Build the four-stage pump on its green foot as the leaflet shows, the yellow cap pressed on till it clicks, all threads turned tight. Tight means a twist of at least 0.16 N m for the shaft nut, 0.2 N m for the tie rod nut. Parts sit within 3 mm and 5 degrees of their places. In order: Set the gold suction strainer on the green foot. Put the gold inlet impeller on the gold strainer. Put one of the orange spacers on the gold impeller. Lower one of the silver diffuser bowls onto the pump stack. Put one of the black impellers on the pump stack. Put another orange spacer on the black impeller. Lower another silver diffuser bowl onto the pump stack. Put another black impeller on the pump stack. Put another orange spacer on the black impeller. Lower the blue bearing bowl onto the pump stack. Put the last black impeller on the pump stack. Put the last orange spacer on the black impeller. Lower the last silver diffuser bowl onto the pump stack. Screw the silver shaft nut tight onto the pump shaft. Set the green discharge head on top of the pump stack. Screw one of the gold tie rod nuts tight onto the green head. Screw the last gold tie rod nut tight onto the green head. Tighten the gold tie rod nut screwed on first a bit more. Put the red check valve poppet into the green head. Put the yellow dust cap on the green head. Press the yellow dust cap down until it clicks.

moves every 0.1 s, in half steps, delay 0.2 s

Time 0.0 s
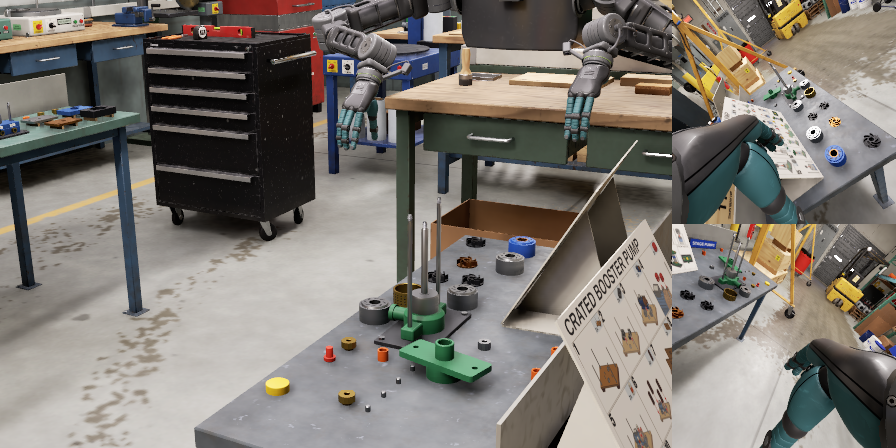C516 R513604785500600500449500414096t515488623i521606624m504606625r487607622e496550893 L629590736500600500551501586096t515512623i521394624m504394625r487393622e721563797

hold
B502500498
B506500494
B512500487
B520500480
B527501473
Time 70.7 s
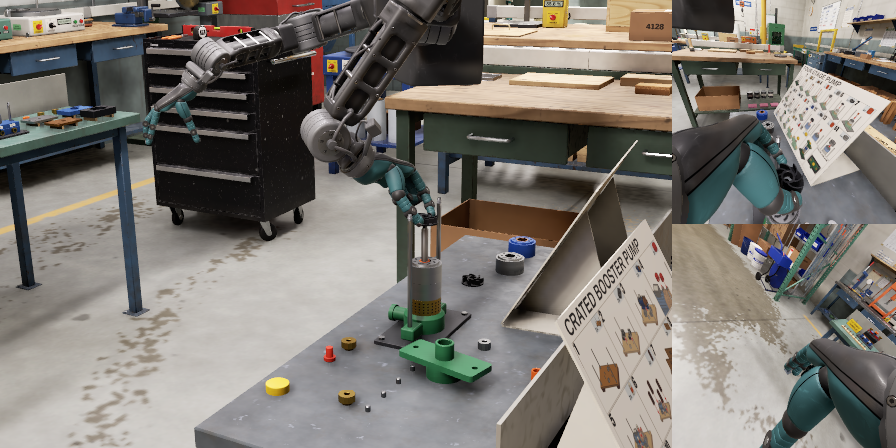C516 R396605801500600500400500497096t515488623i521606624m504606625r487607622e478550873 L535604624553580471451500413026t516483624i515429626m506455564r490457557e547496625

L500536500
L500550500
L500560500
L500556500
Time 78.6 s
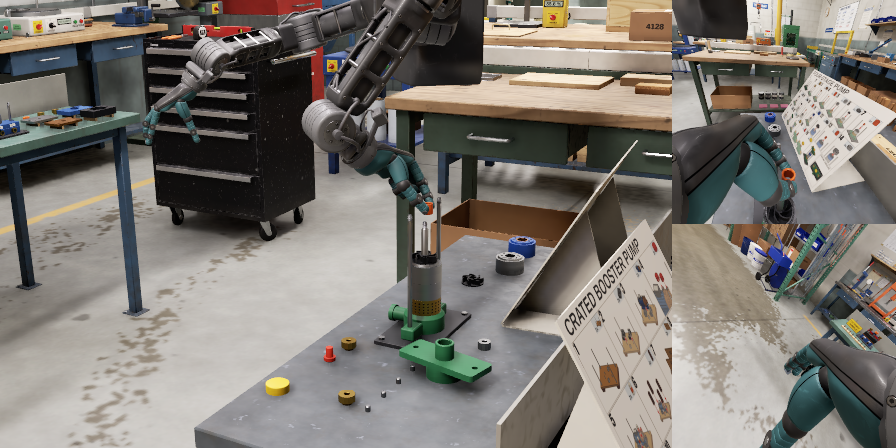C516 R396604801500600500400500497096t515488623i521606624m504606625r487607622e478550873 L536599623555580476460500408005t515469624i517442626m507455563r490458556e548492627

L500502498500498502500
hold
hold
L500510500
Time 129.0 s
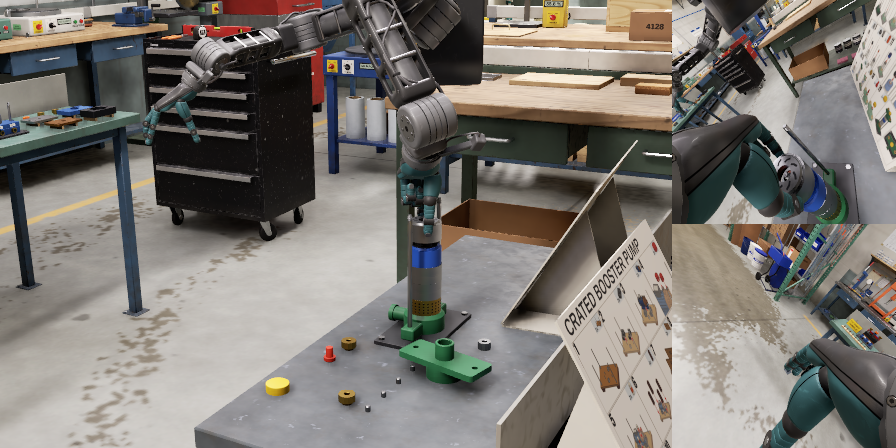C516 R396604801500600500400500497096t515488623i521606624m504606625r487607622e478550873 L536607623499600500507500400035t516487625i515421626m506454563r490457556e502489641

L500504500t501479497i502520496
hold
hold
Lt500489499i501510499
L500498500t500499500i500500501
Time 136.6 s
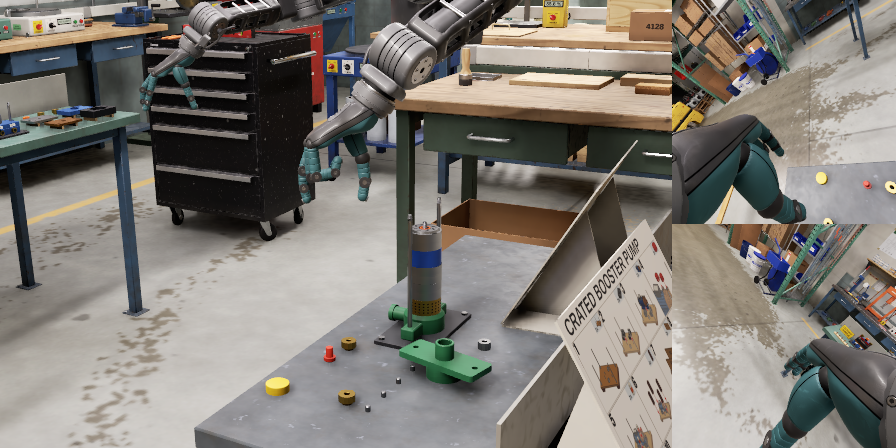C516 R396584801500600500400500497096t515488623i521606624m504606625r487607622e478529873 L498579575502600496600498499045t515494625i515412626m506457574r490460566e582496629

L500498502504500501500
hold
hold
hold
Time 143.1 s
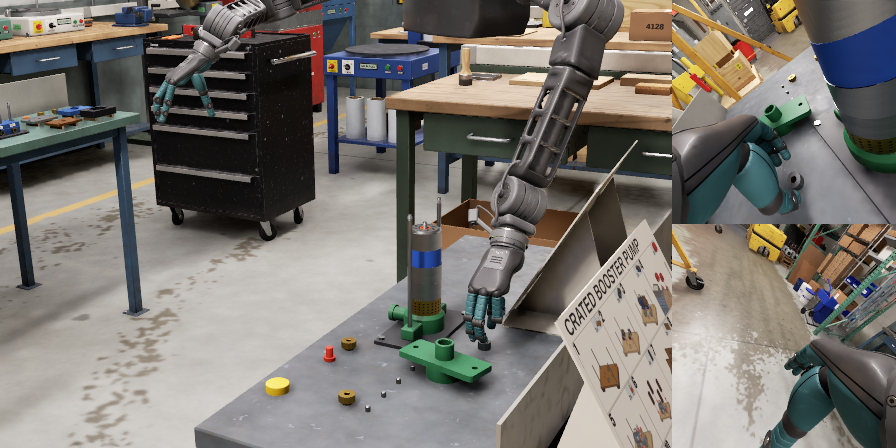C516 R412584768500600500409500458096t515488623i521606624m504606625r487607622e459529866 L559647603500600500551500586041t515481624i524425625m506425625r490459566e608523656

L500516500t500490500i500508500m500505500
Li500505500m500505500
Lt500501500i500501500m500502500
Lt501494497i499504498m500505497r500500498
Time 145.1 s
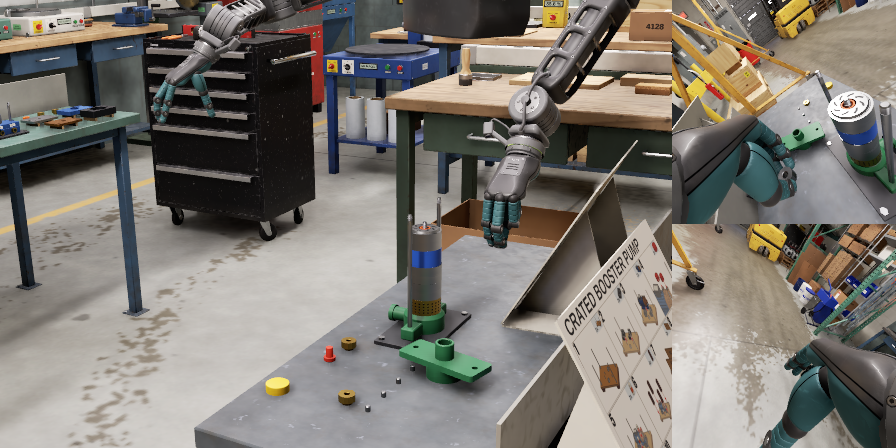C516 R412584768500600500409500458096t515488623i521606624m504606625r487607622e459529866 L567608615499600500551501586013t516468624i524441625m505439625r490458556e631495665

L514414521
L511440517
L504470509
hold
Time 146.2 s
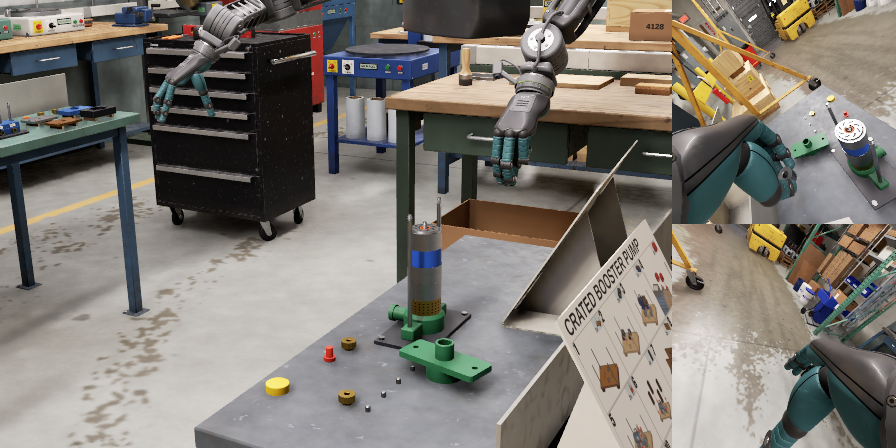C516 R412584768500600500409500458096t515488623i521606624m504606625r487607622e458529866 L571586620499600500551500586013t516468624i524441625m505439625r490458556e636473677

hold
hold
hold
B500500495
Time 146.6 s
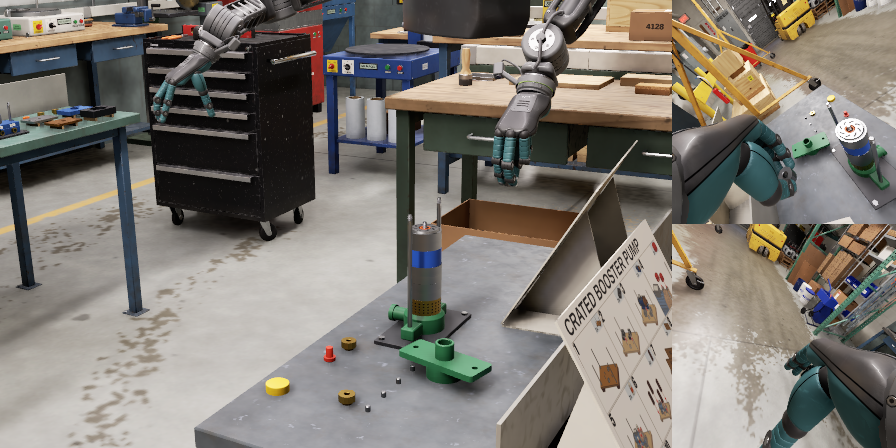C516 R412584768500600500409500458096t515488623i521606624m504606625r487607622e458529866 L571586620499600500551500586013t515468624i524441625m505439625r490457556e636473677

B501500481
B501500462
B500501447
B500501442
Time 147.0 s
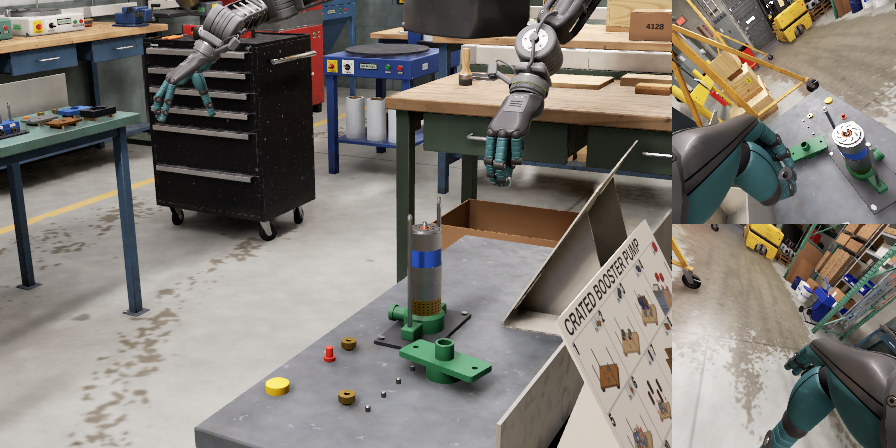C516 R411584773500600500408500461096t515488623i521606624m504606625r487607622e460529868 L565586620499600500554500584013t515468624i524441625m505439625r490457555e634473676

B501500447
B501500462
B500500482
hold
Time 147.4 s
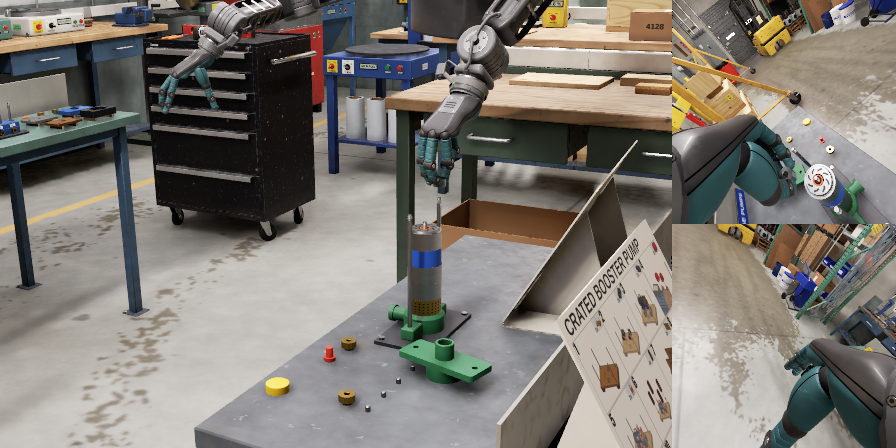C516 R409584795500600500403500474096t515488623i521606624m504606625r487607622e472529884 L541586622499600500565500576013t515468624i524441625m505439625r490457555e615473667

hold
hold
hold
hold
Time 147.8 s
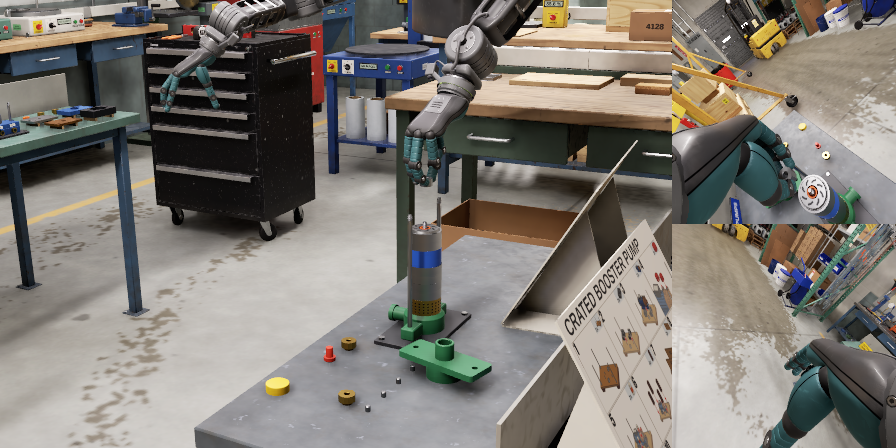C516 R409584800500600500403500477096t515488623i521606624m504606625r487607622e475529887 L536586623499600500567500574013t515468624i524441625m505439625r490457555e611473665

L500506500500508500500
L498510500500516500500
L498516500500526500500
L498516502500534500500
L498518500500540500500
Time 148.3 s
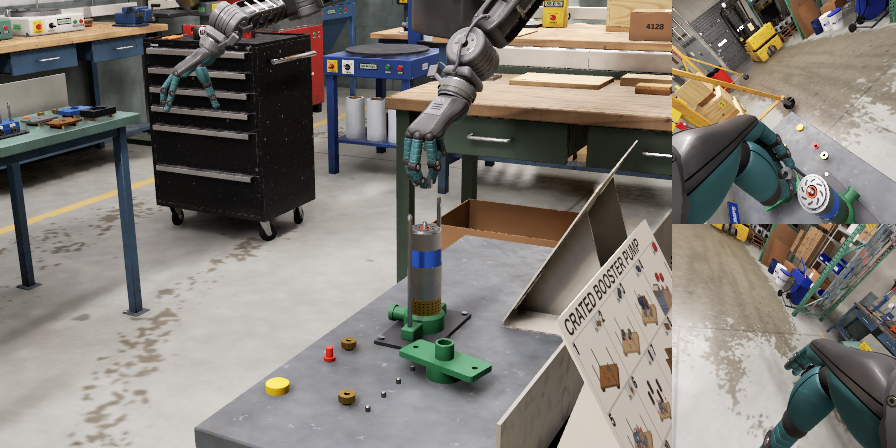C516 R409584800500600500403500477096t515488623i521606624m504606625r487607622e475529887 L536587623499600500570500572013t515468624i524441625m505439625r490457555e611473665

L498516500500540500500
L500516500500540500500i497510496m501511495
L502514500500540500500
L504512501500538500500
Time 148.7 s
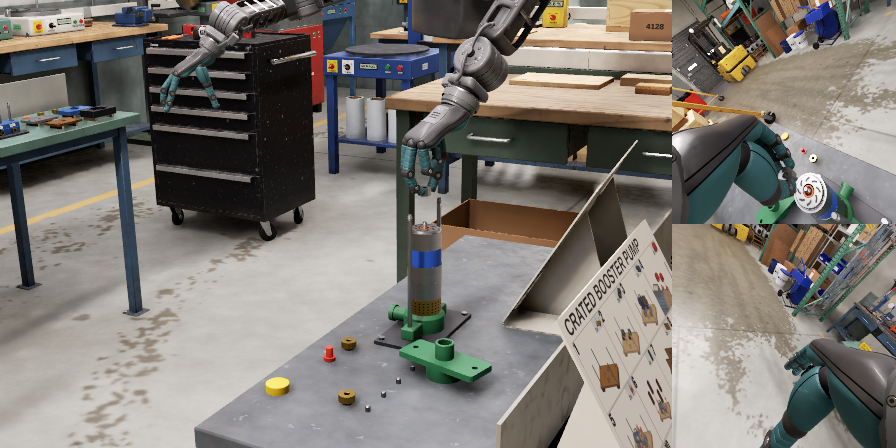C516 R409584800500600500403500477096t515488623i521606624m504606625r487607622e475529887 L535590623499600500587500550013t515468624i524441625m505439625r490457555e607474663

L504512499500538500500
L504512499500540500500
L502514498500540500500
L500514500500540500500i498509497
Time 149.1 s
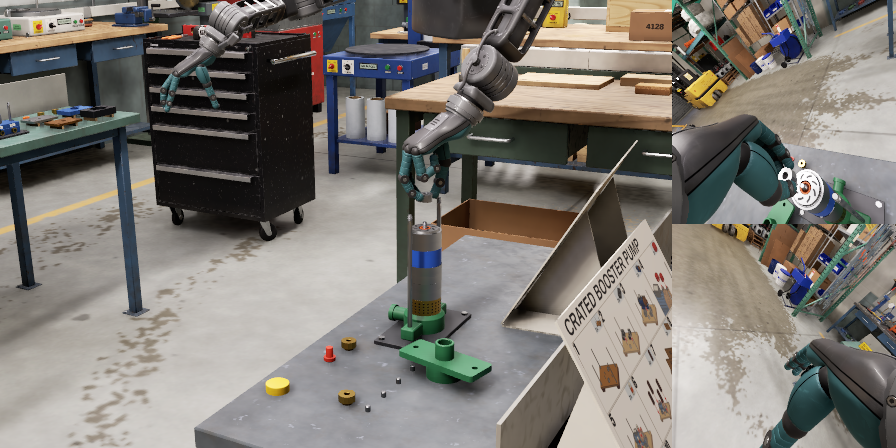C516 R409584800500600500403500477096t515488623i521606624m504606625r487607622e475529887 L536593623499600500597500524014t515469624i523441625m507439625r490457555e603474661

L500516500500538500500
L500516500500538500500
L500518500500536498500
L498518502500530498500
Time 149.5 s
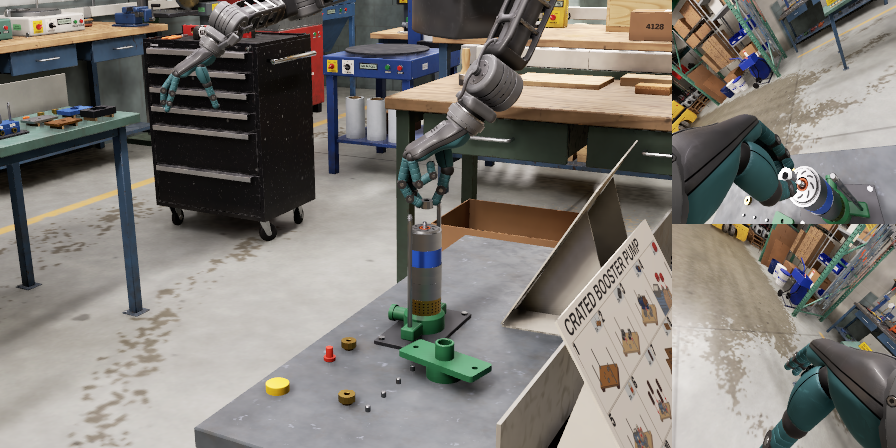C516 R409584800500600500403500477096t515488623i521606624m504606625r487607622e475529887 L536596623499600500600501496014t515469624i523441625m507439625r490457555e599478658

L496516499500520500500
L496510499
hold
L500500500500500500500
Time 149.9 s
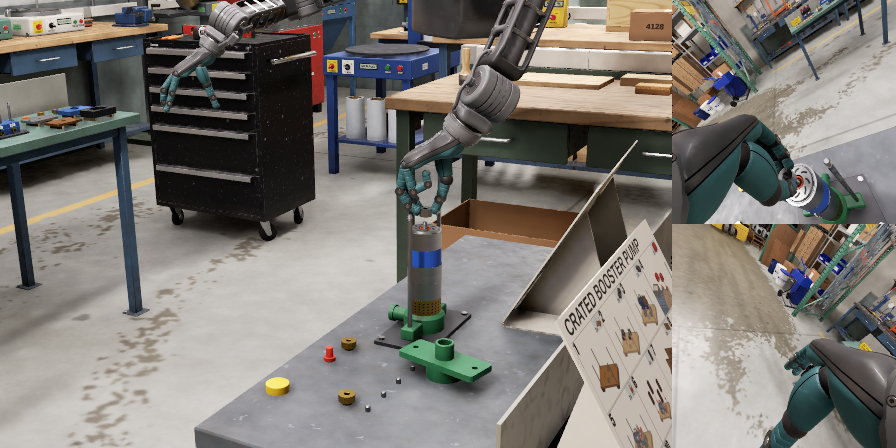C516 R409584800500600500403500477096t515488623i521606624m504606625r487607622e475529887 L536600623500600500597500475014t515469624i523441625m507439625r490457555e596482655

hold
L500500500
L500506502
L501514504498500500500t502480492i499508497
L501518504
L500516502
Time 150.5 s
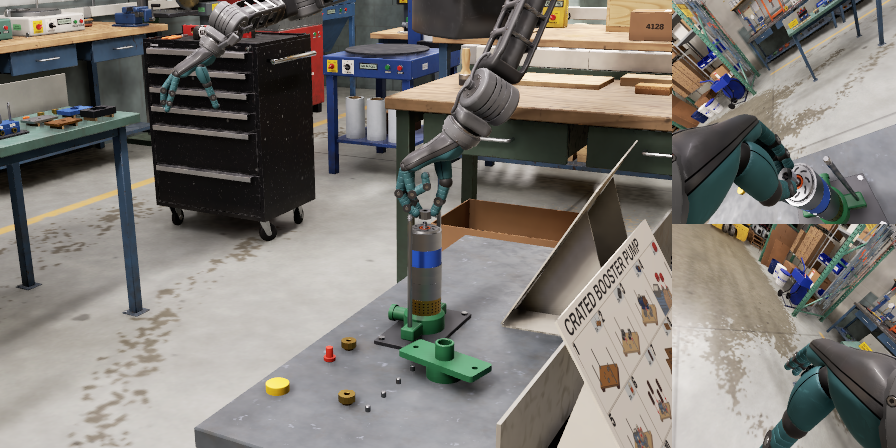C516 R409584800500600500403500477096t515488623i521606624m504606625r487607622e475529887 L536600623500600500596500474014t515469624i523441625m507439625r490457555e595483655

L498510500
hold
hold
L500500498500512500500t502481494m499510496
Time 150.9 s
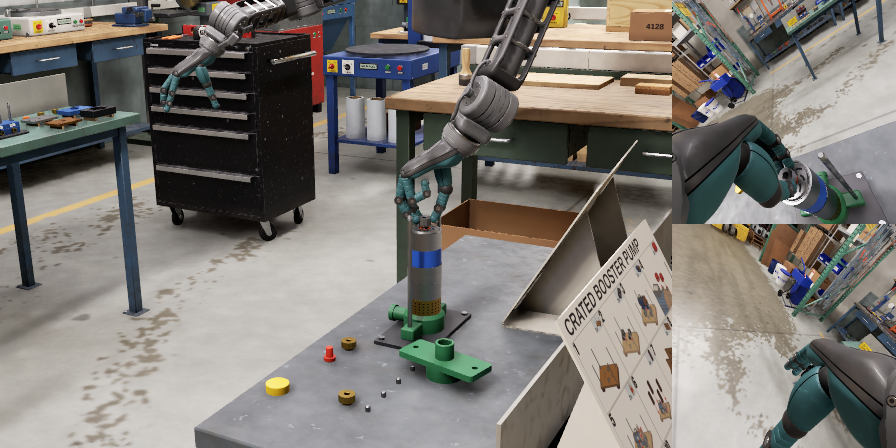C516 R409584800500600500403500477096t515488623i521606624m504606625r487607622e475529887 L536604623500600499596500474014t515469624i524441625m507439625r490457555e595485654

L501500496502524500500t502482494i499507498
L501500496502540500500t502483495i499506498m499509496
L500500498500554500500t501484495
L500500500500578500500m499508497
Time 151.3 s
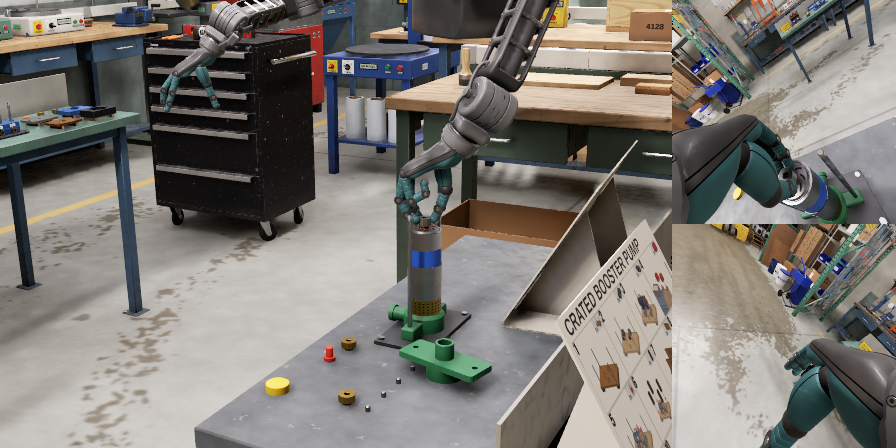C516 R409584800500600500403500477096t515488623i521606624m504606625r487607622e475529887 L536603623499600500594500466014t516469624i524441625m507439625r490457555e595487654

L498500500500598500500t499485495
L498500500500610498500
L498500500500612500500
L498500500500612500500
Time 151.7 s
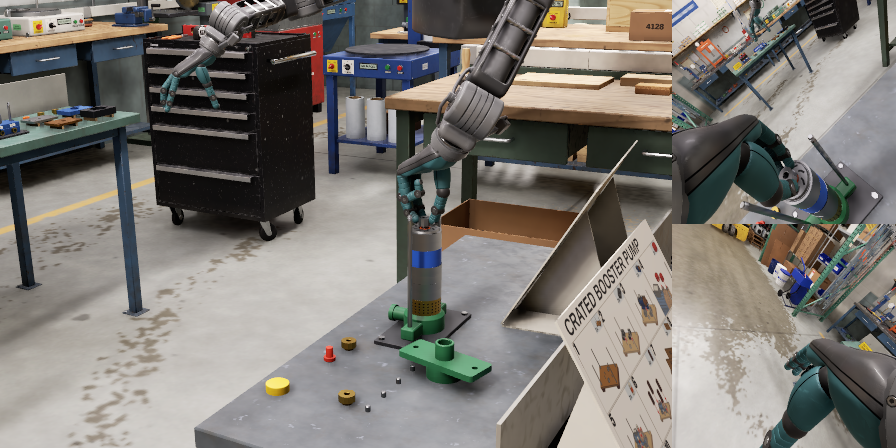C516 R409584800500600500403500477096t515488623i521606624m504606625r487607622e475529887 L536603623499600500565501424014t517469624i524441625m506440625r490457555e591495651

L498500500500612500500
L498500500498612500500
L498500500498612500500t498486496
L498500502498614500500
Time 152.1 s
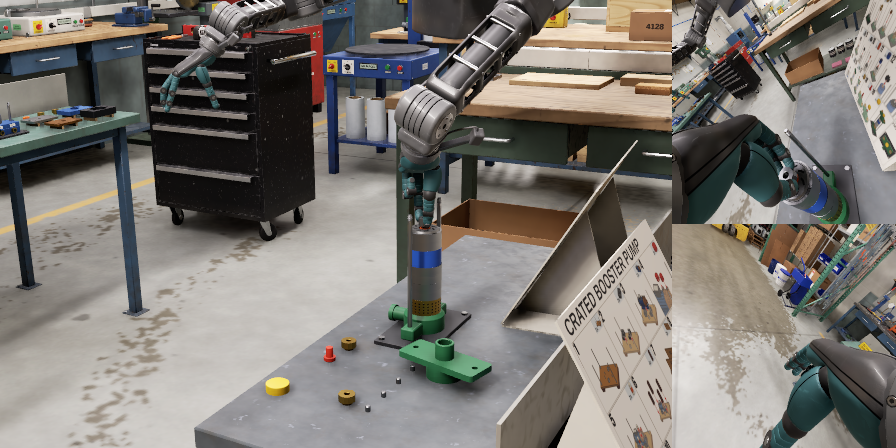C516 R409584800500600500403500477096t515488623i521606624m504606625r487607622e475529887 L536603623499600501492501400014t517469624i524441625m506440625r490457555e586512650

L498500502500614500500
L498500502500614500500
L498500502500612500500
L500500502500612500500
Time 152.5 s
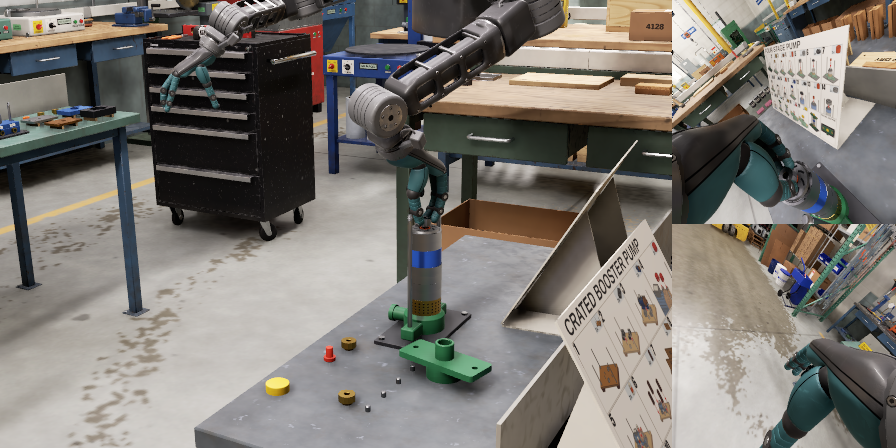C516 R409584800500600500403500477096t515488623i521606624m504606625r487607622e475529887 L536603622499600500424500435014t516469624i524441625m506440625r490457555e583519650

L500500502500612500500
L500500502500612500500
L500500502500612500500
L502500502500612500500
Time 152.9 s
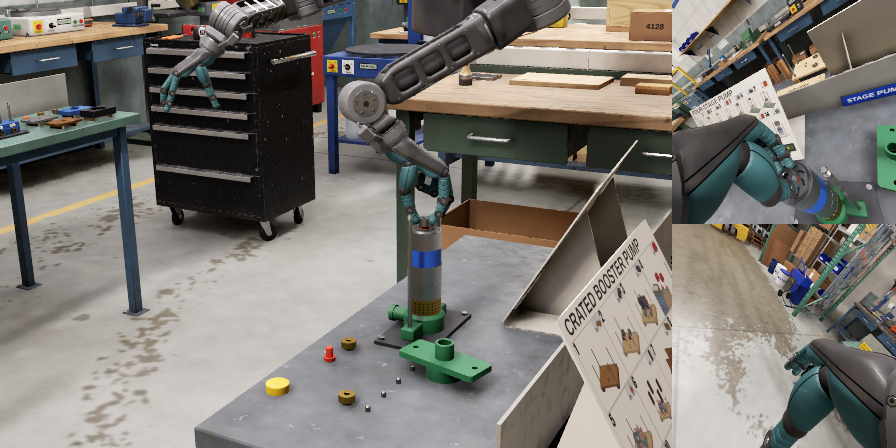C516 R409584800500600500403500477096t515488623i521606624m504606625r487607622e475529887 L536603622500600500400500509014t516469624i524441625m506439625r490457555e585514650

L502500502500612500500e525416509
L502500502500612500500t498485495i499506498
L502500500502612500500
L502500500502612500500e516420520
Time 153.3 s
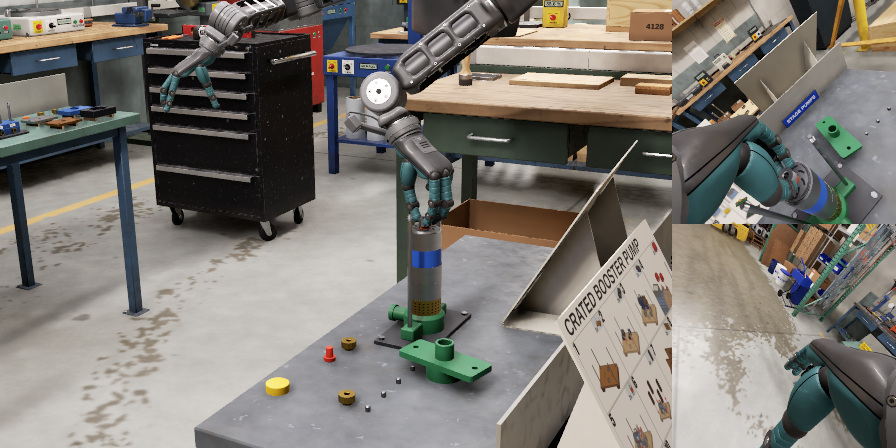C516 R409584800500600500403500477096t515488623i521606624m504606625r487607622e475529887 L536604622500600500436500577014t516469624i524441625m506439625r490457555e590499651

L504500501500604500500
L504500501500568502500
hold
L502500498502504500500
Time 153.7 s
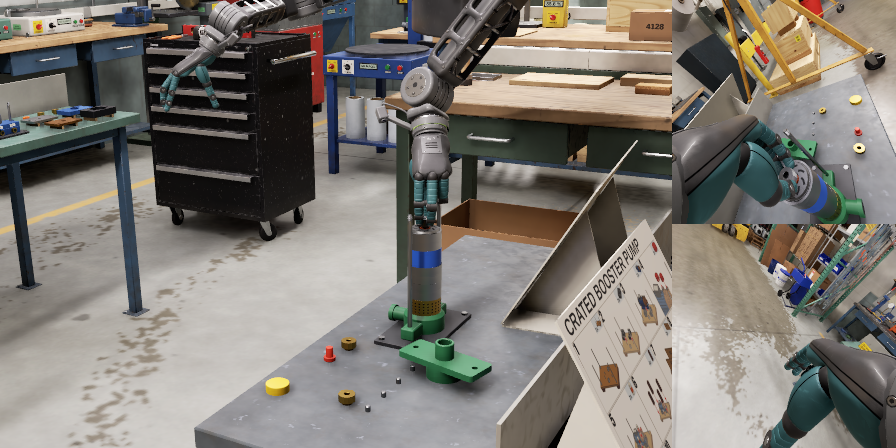C516 R409584800500600500403500477096t515488623i521606624m504606625r487607622e475529887 L536604623501600499508501600014t516469624i524441625m506439625r490457555e593484654

L502500498502498500500
hold
Lt499490497i498505499m500506497
L502502500500494500500t499496499i499502499m500502499
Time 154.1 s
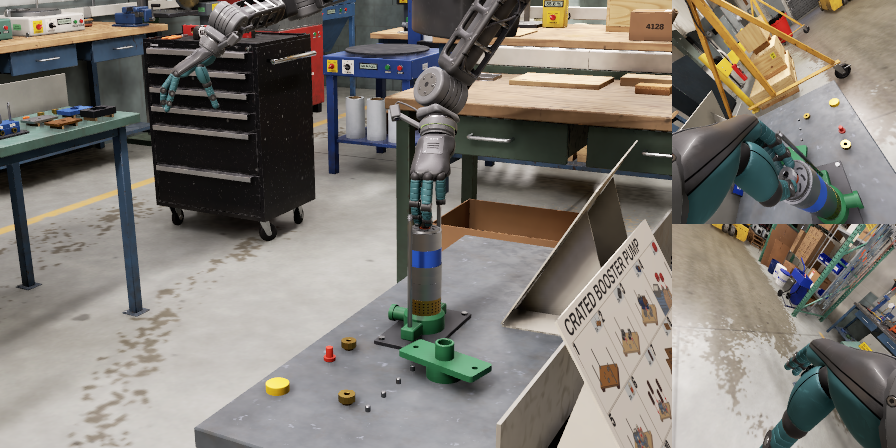C516 R409584800500600500403500477096t515488623i521606624m504606625r487607622e475529887 L536604623500600500522500598014t516468624i524440625m506439626r490457555e593482655

L502502500500484500500t500501500i500499500m500499500
L502502498500450500500t500503500i501497500m500497500
L502500498500414502500t500504500i500496500m500496500
L500500500500394502500t500503500m500497500
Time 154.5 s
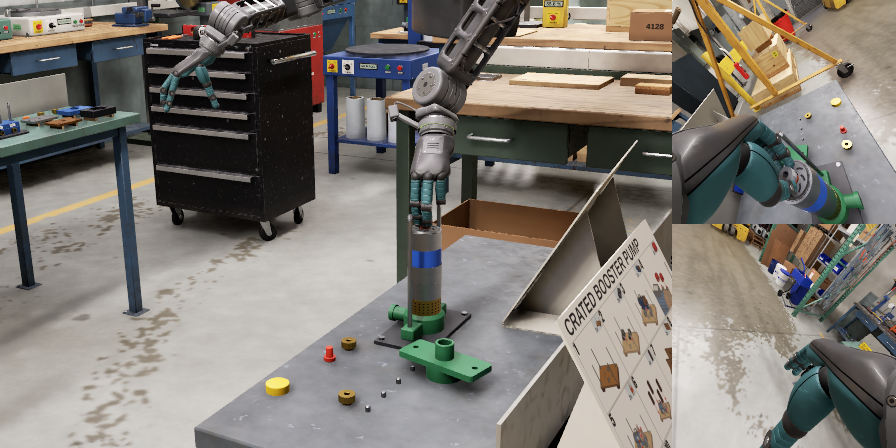C516 R409584799500600500403500477096t515488623i521606624m504606625r487607622e475529887 L536604623501600500518500598016t516469624i524439625m506437626r490457555e593482655

L498500500500390500500t500501500i500497500m500497500r500501502
L498500500502390500500i500498500r500502506
L498500500500390500500m500499500r500503506
L500500500500392498500t500501501i499499500r500502506
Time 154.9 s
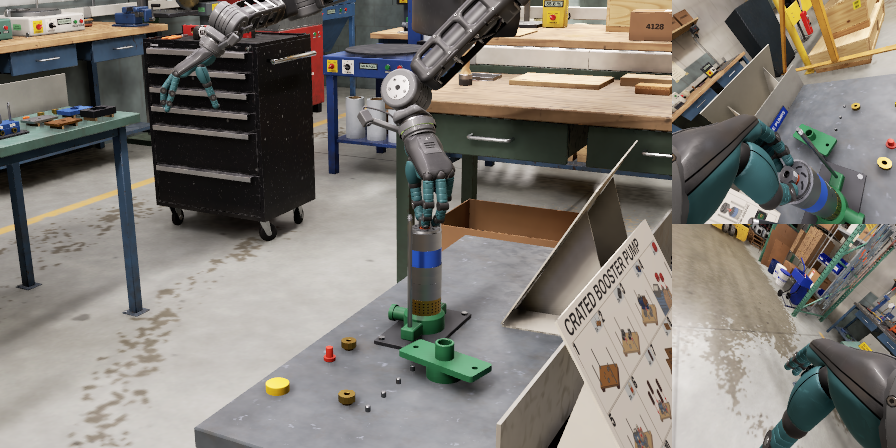C516 R409584800500600500403500477096t515488623i521606624m504606625r487607622e475529887 L536604623500600500454500589023t516473624i524435625m506434626r490457556e591495651

L500500500500392498500r500501505
L500500498500392500500
L500500498500392500500r500500502
L500500500500394498500
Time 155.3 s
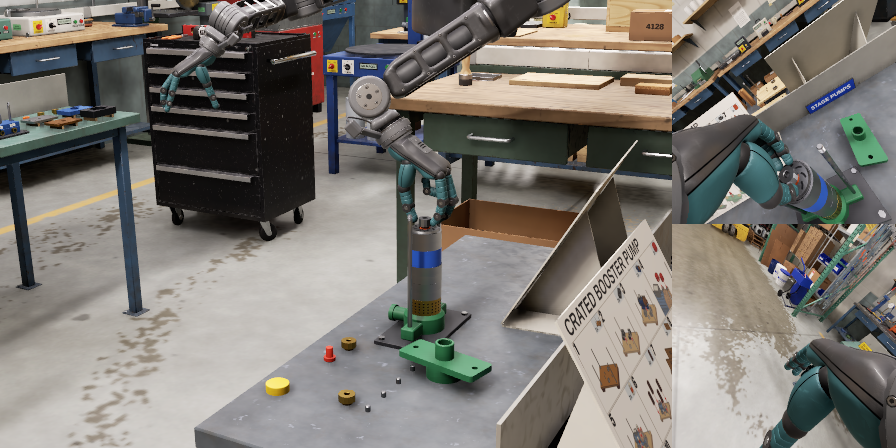C516 R409584800500600500403500477096t515488623i521606624m504606625r487607622e475529887 L536604623500600500405500531025t515473625i524433625m506433626r490460564e587510650

L500500500500394498500
L500502500500392500500
L502500498500392500500
L502500498500392500500
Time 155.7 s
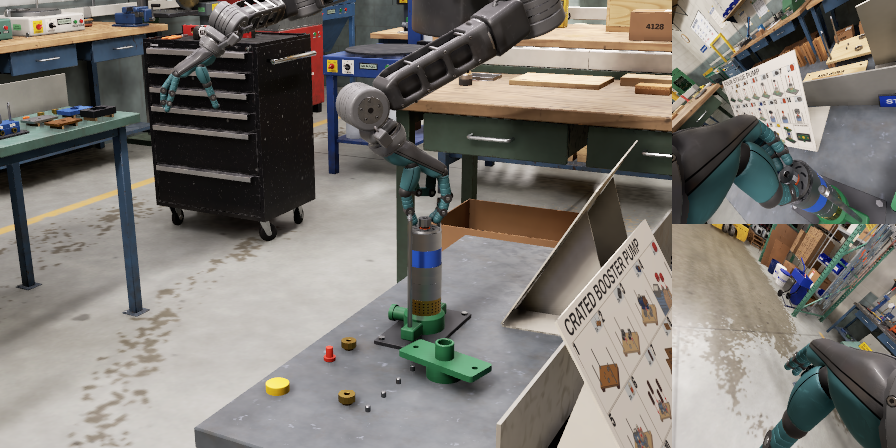C516 R409584800500600500403500477096t515488623i521606624m504606625r487607622e475529887 L536604623500600501410500457026t515474625i524433625m506433626r490460566e583519650

L500500498500392500500
L500500500500392500500
L500500500500392500500
L500498500500394500500
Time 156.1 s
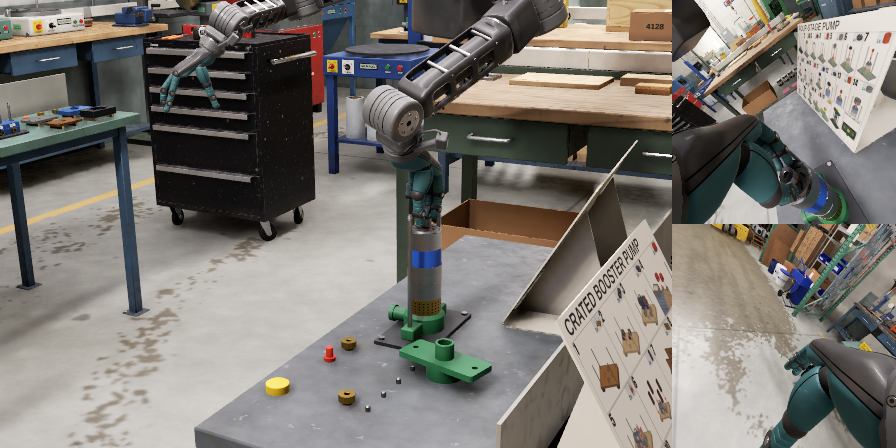C516 R409584800500600500403500477096t515488623i521606624m504606625r487607622e475529887 L536604623500600501465500406026t515474625i524433625m506433626r490460566e584517650

L502500500500392500500
L502500500500392500500e521416509
L504500501500398500500
L504500501500434502500
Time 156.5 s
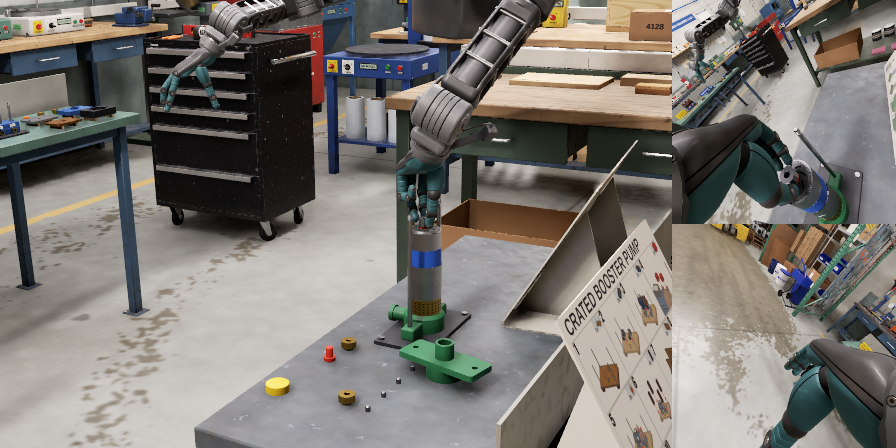C516 R409584800500600500403500477096t515488623i521606624m504606625r487607622e475529887 L535604623500600501539500408026t515474625i524433625m506433626r490460566e589502650

hold
L500502502500496500500
L498500502500500500500
L500500502
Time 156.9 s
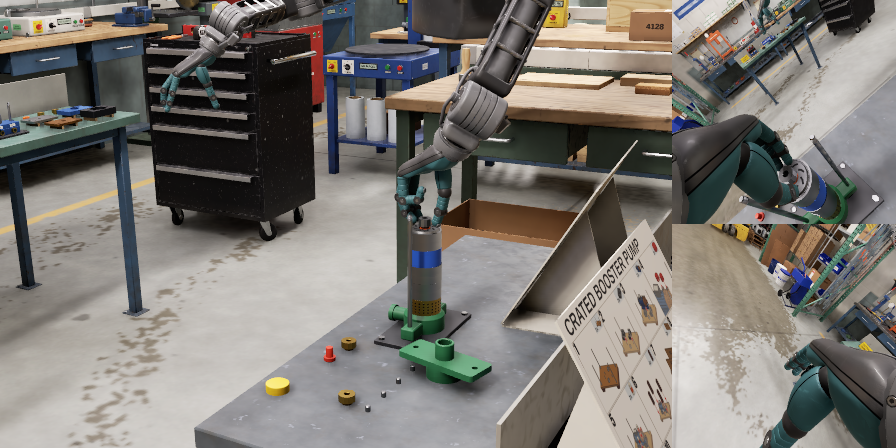C516 R409584800500600500403500477096t515488623i521606624m504606625r487607622e475529887 L536604623500600500578500437026t515474625i524433625m506433626r490460566e592492652

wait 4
L500500502
hold
hold
hold
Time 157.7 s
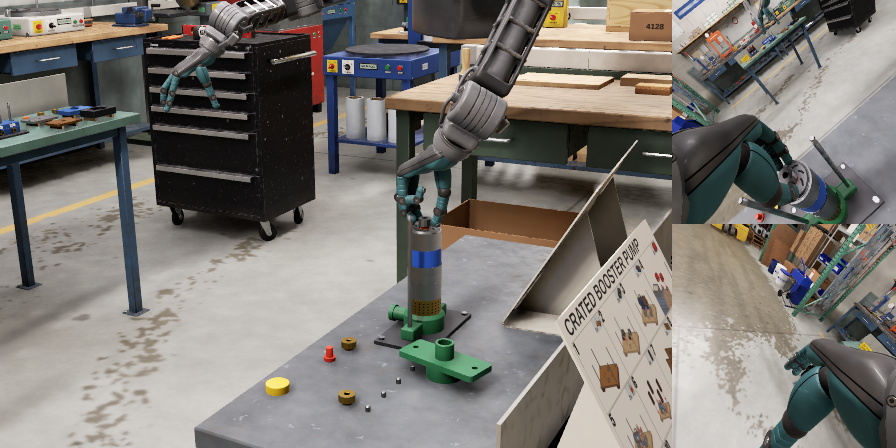C516 R409584800500600500403500477096t515488623i521606624m504606625r487607622e475529887 L536604623500600500578500437026t515474625i524433625m506433626r490460566e592492652

L498500500500502500500t500493500i500505500m500506500
L498500500500504500500
L500500500500506500500t500493500i500505500m500506500
L500500500500510500500t499499499i500505500m500506500
L500500502500526500500i500503500m500501499
L500500502500548500500t500490497i499502499m500504498
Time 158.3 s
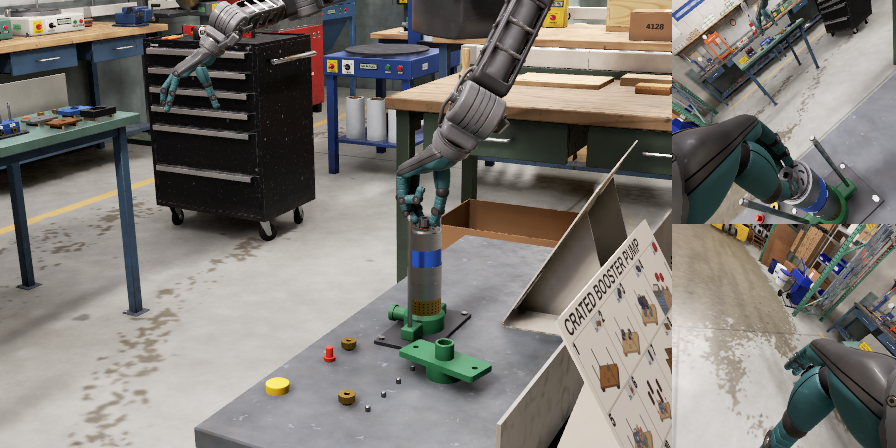C516 R409584799500600500403500477096t515488623i521606624m504606625r487607622e475529887 L536604623500600500576500435017t516470625i524438625m506438626r490460566e592492652

L500500500500576500500t501482495i499503498m500505497r500500497
L498500500500598500500t501478494i499505498m499508497
L498500502500610500500t500480494i499506498r500500497
L497500503500612500500r500500497
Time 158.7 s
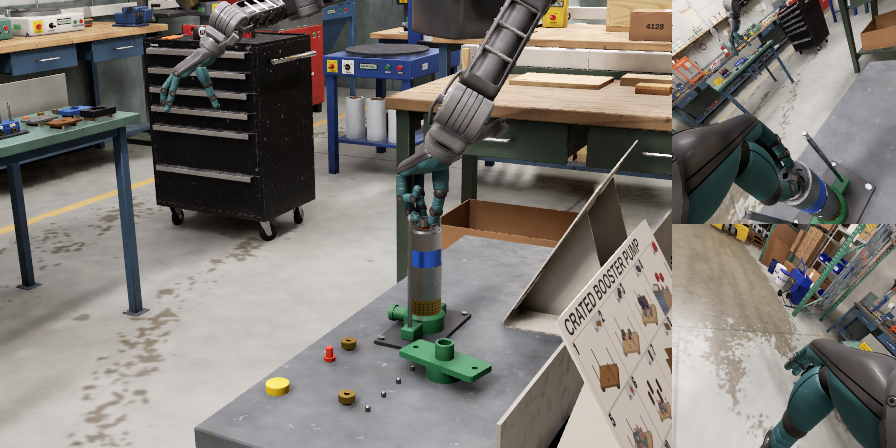C516 R410584799500600500403500477096t515488623i521606624m504606625r487607622e475529887 L536604623499600500552500414015t516469625i523439625m506439626r490460565e590499651

L497502503500612498500t499482494i499507498
L497502503500612498500t498482494r500500497
L497500503500612500500
L497500503500612500500r500499497
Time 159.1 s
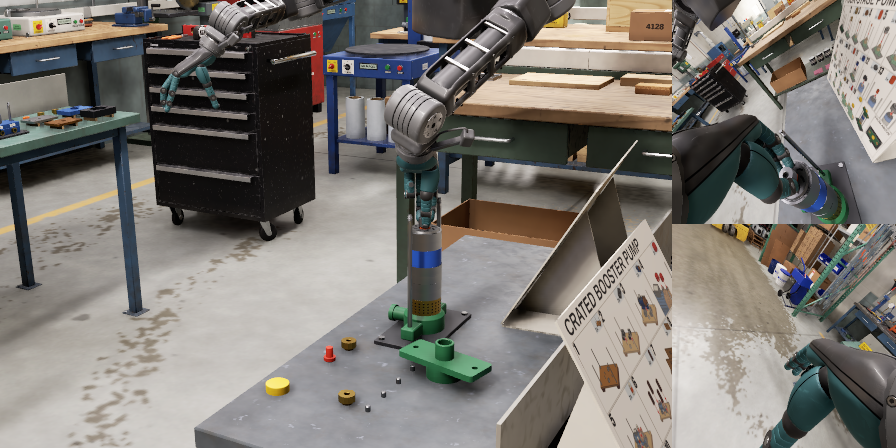C516 R409584799500600500403500477096t515488623i521606624m504606625r487607622e475529887 L536604623499600500477500403013t517468625i523439625m505440625r490460561e586515650

L499500504500612500500
L499500506500612498500
L499500504500614500500t497482494r500499499
L499500504500614500500
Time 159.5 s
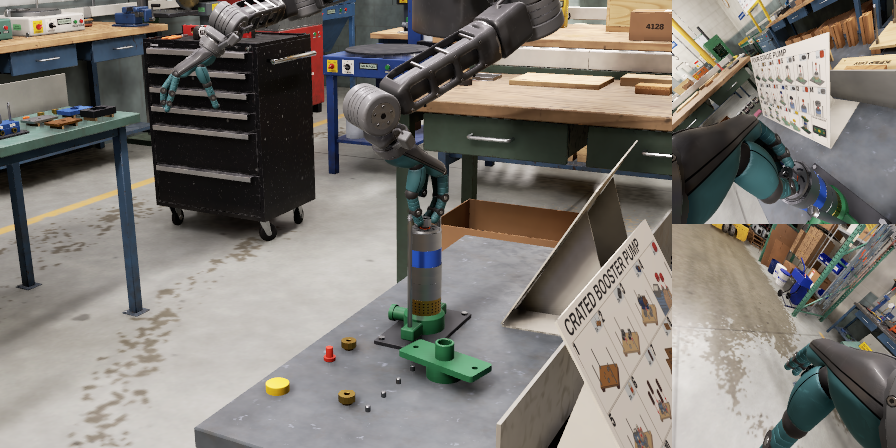C516 R409584799500600500403500477096t515488623i521606624m504606625r487607622e475529887 L536604622499600500416499446013t517468625i524439625m505440626r490459558e583519650

L501500504500614500500
L501502504500612500500r500499499
L501500504500612500500
L503500505500612500500
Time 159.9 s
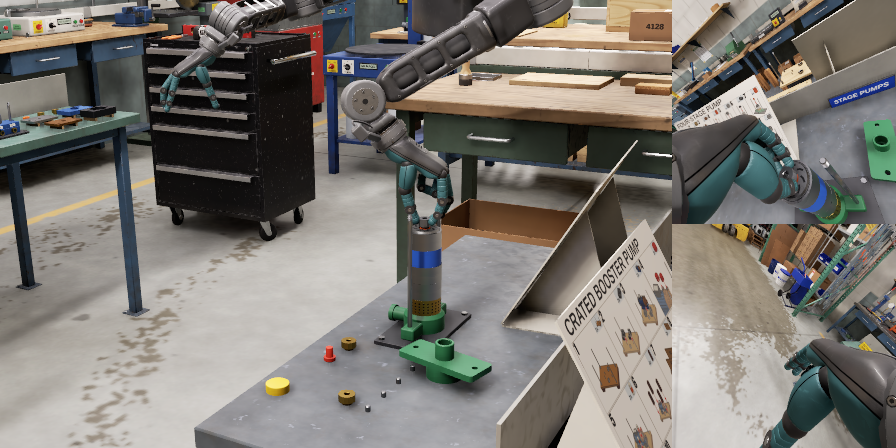C516 R409584800500600500403500477096t515488623i521606624m504606625r487607622e475529887 L536604623500600500402500522013t517468625i524439625m505439626r490458557e586512650

L503500503500614498500
L503500503502614498500e519414516
L504500501502612500500
L504500501502604500500
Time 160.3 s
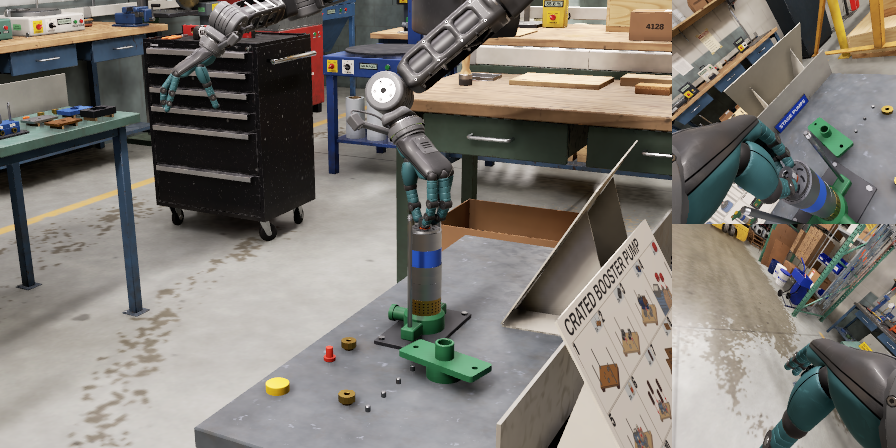C516 R409584800500600500403500477096t515488623i521606624m504606625r487607622e475529887 L535604623500600499446501584013t516467625i524439625m505439626r490457556e590496651

L503500503500570500500
hold
hold
Lt498483494m501508496
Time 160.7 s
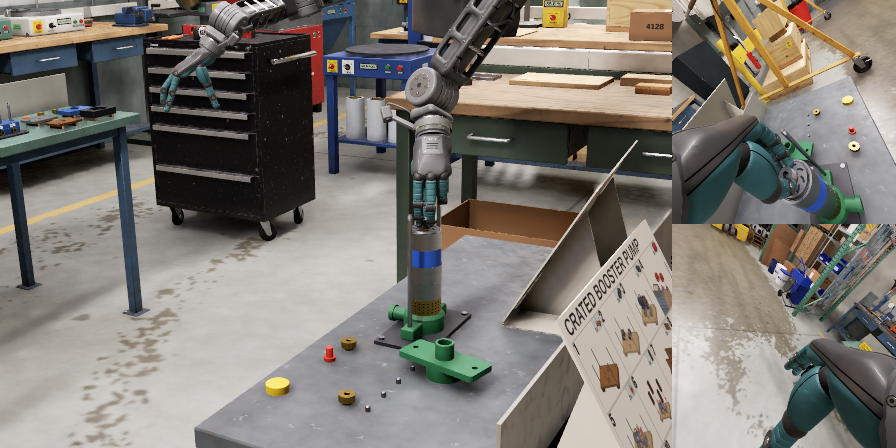C516 R409584800500600500403500477096t515488623i521606624m504606625r487607622e475529887 L536604623500600500511500599013t516467625i524439625m505439626r490457556e592483654

Lt498487496i499506498m500506497
L502500500502496500500t499496499i500502499m500502499
L502500500500488500500t500501500i500499500m499499500
L500500500500452500500t500503500i500497500m500497500
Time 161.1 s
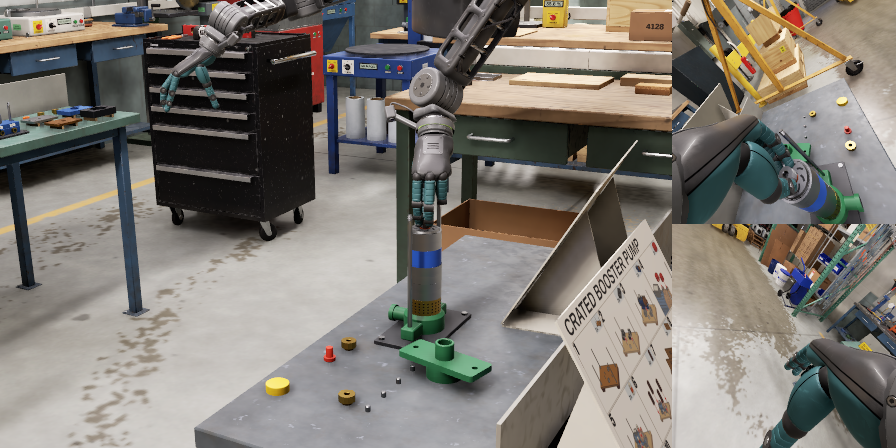C516 R409584800500600500403500477096t515488623i521606624m504606625r487607622e475529887 L536604623500600500513500599014t516467625i524439625m506438626r490457556e593483654

L500502500500416500500t500505500i500495500m500496500
L498500500500396500500t500505500i499494500m500496500r500502504
L500500500500392500500i499497500r500503506
L500500502500392500500t500501500m501499500r500502508
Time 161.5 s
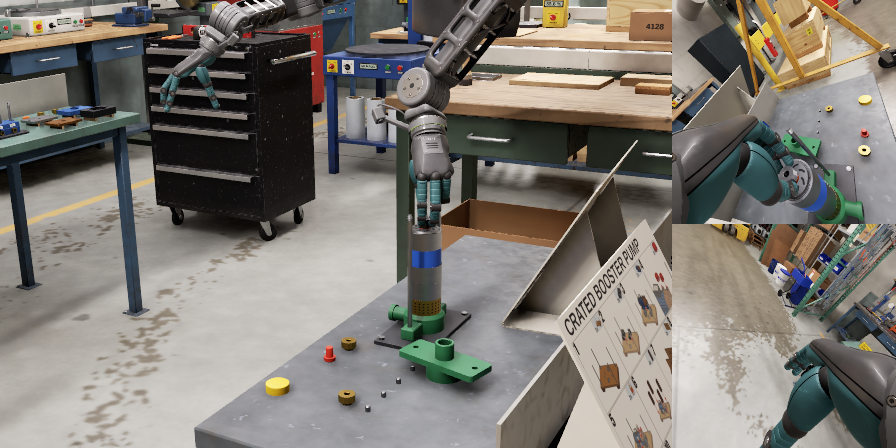C516 R410584800500600500403500477096t515488623i521606624m504606625r487607622e475529887 L536604623500600500482500598020t516471625i524435625m506435626r490457556e592488653

L500502502500392498500i500501500
L498500500500392498500r500500504
L498500500500392498500
L500500498500392500500
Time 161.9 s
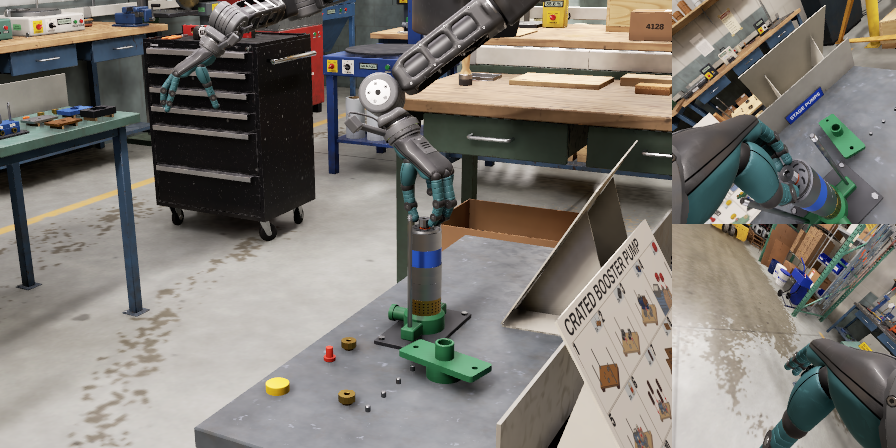C516 R409584800500600500403500477096t515488623i521606624m504606625r487607622e475529887 L536604623499600500425500566026t516474625i523432625m506433626r490460563e589504650

L500500500500392500500
L502500498500392500500
L500500498500392500500
L500500498500392500500
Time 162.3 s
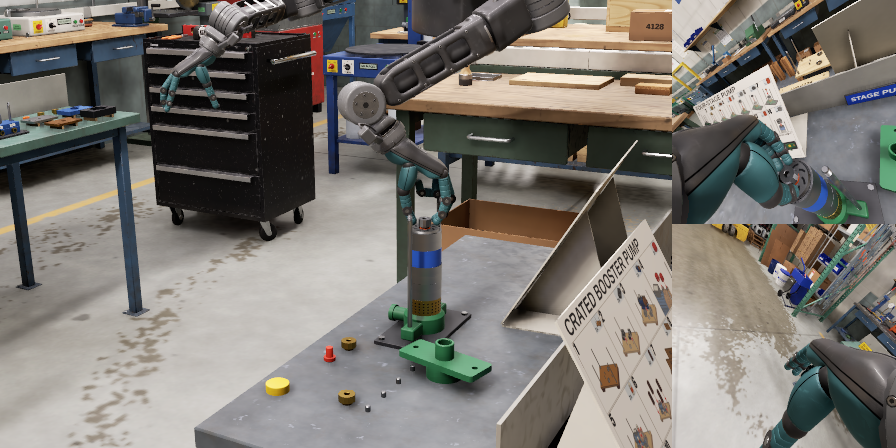C516 R409584800500600500403500477096t515488623i521606624m504606625r487607622e475529887 L536604623500600500401500485026t516474625i523433625m507433626r490460566e584517650

L502500500500392500500
L502500500500392500500
L502500498500392500500
L500500500500392500500
